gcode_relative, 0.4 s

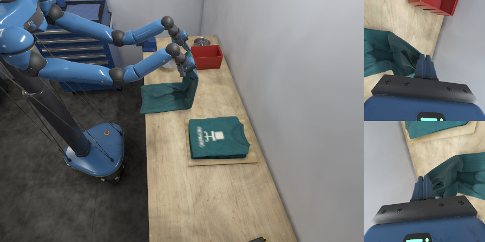R 840 -152 1185, 58 -2 -81, -81 2 -58, 3. L 841 109 1186, 58 -1 -81, 81 -2 58, 3. Base. Camera 603 -1023 1991, 11 57 -81, 99 -15 3

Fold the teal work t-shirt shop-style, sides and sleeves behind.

T1 G91 G1 X-2.2 Y-0.1 Z-0.3 A0.0 B0.0 C0.0 S0.0
T2 G91 G1 X-2.2 Y-0.2 Z-0.4 A0.2 B-0.2 C0.0 S0.0
